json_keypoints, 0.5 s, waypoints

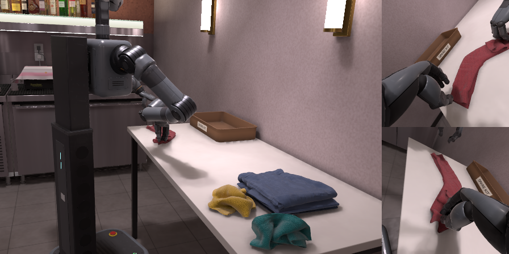R 369 -14 821, -5 -3 -100, 84 54 -6, 0, tips 17 42 122, 24 56 124, 6 56 123, -13 53 121. L 498 267 909, 6 -6 -100, -73 68 -8, 28, tips 17 -25 124, 26 -69 125, 6 -69 124, -15 -69 121. Base. Camera -701 -1486 1367, 64 73 -25, 76 -65 4
{"right": {"points": [375.5, -10.5, 940.5, 360.7, -19.1, 821.4, 377.4, -8.3, 820.2], "thumb": [17.1, 41.8, 121.6], "index": [24.3, 55.8, 124.2], "middle": [5.6, 55.9, 123.1], "ring": [-13.1, 52.8, 121.1]}, "left": {"points": [490.6, 273.8, 1029.0, 480.9, 283.4, 907.4, 515.7, 250.9, 911.4], "thumb": [16.8, -24.7, 123.5], "index": [25.5, -68.9, 124.6], "middle": [5.6, -68.9, 124.5], "ring": [-14.6, -69.2, 120.9]}, "base": [0.0, 0.0, 0.000]}

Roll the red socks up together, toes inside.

{"right": {"points": [417.2, 16.7, 949.5, 371.5, -12.8, 842.1, 387.0, -2.7, 834.5], "thumb": [18.4, 50.7, 118.4], "index": [23.3, 48.9, 121.7], "middle": [5.6, 54.4, 122.5], "ring": [-13.1, 51.8, 121.1]}, "left": {"points": [491.3, 274.4, 1028.5, 481.5, 283.9, 907.0, 516.3, 251.4, 911.0], "thumb": [16.9, -24.9, 123.6], "index": [25.1, -68.6, 125.0], "middle": [5.6, -68.7, 124.6], "ring": [-14.2, -68.9, 120.9]}}
